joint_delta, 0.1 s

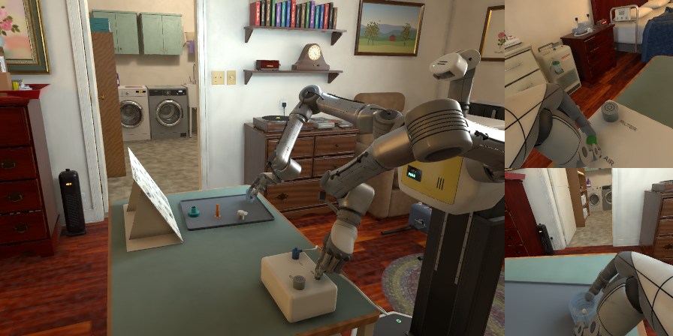R joints 71 93 -111 114 -155 69 6, 488 -616 48, 64 -12 -75, -18 -98 0, 20, tips 14 25 134, 17 74 135, 7 49 67, -11 47 60. L joints 104 36 -111 112 -118 81 -8, 571 103 108, 33 -19 -93, -50 -87 0, 2, tips 16 -36 134, 18 -62 136, 7 -48 70, -11 -45 62. Torso joints 656. Base. Camera 1042 799 658, -35 -89 -31, -93 36 2

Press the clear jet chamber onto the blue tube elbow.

R500500500500500500500484t507532490i505469489m500500500r500499501 L500500500501498499499498t502480493i502521492m500499497r500499498 B500500500
